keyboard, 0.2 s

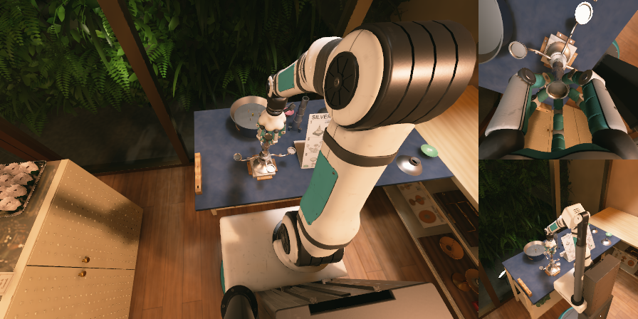R 126 625 500, -1 100 0, -34 0 -94, 33, tips 0 -26 147, 23 -8 147, 14 19 146, -14 19 146, -24 -7 147. Base. Camera 896, 0 85 53, 100 0 0

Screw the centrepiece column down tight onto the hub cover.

> e22 x15 little -1 -1 0
